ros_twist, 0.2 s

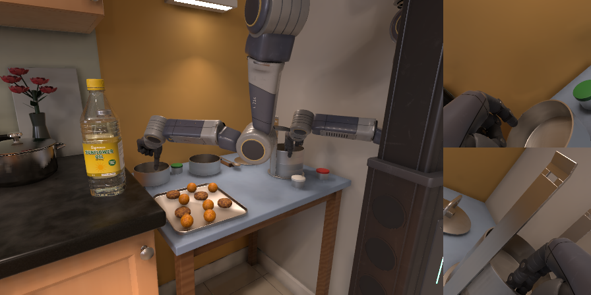R 434 -100 115, 29 -18 -94, 82 -45 35, 1, tips 15 37 124, 24 53 126, 6 53 126, -11 43 56, -22 42 51. L 543 430 112, 37 4 -93, -92 -10 -38, 45, tips 15 -6 124, 15 -88 125, 6 -44 74, -10 -40 66, -21 -39 60. Base. Camera -395 501 403, 91 -33 -26, -35 -94 0

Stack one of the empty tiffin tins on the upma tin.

right_twist: {linear: {x: 0.001, y: -0.001, z: 0.004}, angular: {x: -0.02, y: -0.01, z: 0.00}}
right_gripper: {position: 0.005}
right_thumb: {thumb_x: 0.000, thumb_y: -0.015, thumb_z: -0.003}
right_index: {index_x: 0.001, index_y: 0.016, index_z: -0.004}
right_middle: {middle_x: 0.000, middle_y: 0.016, middle_z: -0.003}
right_ring: {ring_x: 0.000, ring_y: 0.000, ring_z: 0.000}
right_little: {little_x: 0.000, little_y: 0.000, little_z: 0.000}
left_twist: {linear: {x: 0.000, y: 0.000, z: 0.000}, angular: {x: 0.00, y: 0.00, z: 0.00}}
left_gripper: {position: 0.045}
left_thumb: {thumb_x: 0.000, thumb_y: 0.000, thumb_z: 0.000}
left_index: {index_x: 0.000, index_y: 0.000, index_z: 0.000}
left_middle: {middle_x: 0.000, middle_y: 0.000, middle_z: 0.000}
left_ring: {ring_x: 0.000, ring_y: 0.000, ring_z: 0.000}
left_little: {little_x: 0.000, little_y: 0.000, little_z: 0.000}
cmd_vel: {linear: {x: 0.000, y: 0.000}, angular: {z: 0.00}}
